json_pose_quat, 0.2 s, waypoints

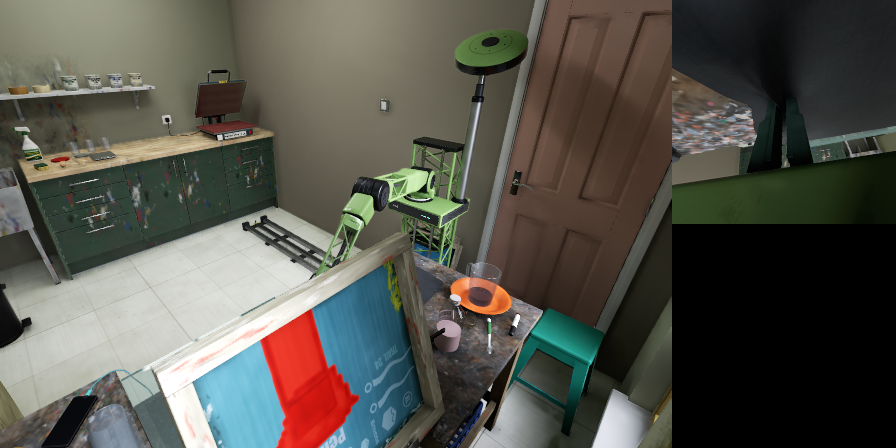R 1090 177 762, -1 -45 -89, 100 -2 0, 8. Base. Camera 1694 994 1736, -62 -64 -46, -72 70 0
{"arm": {"position": [1.090, 0.177, 0.762], "rotation": [0.164, 0.695, 0.680, -0.165], "gripper": 0.008}, "base": [0.000, 0.000, 0.000]}

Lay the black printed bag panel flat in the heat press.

{"arm": {"position": [1.090, 0.177, 0.756], "rotation": [0.163, 0.694, 0.681, -0.169], "gripper": 0.006}}
